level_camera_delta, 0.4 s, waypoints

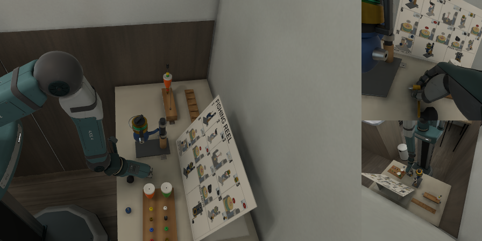R -113 958 527, 3 93 36, 98 5 -21, 9, tips 21 33 125, 22 65 126, 5 50 122. Base. Camera 973, 3 77 63, 100 -4 0

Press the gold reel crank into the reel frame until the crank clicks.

R500500500500500500491t501527491i499486497m500501500 B500500500
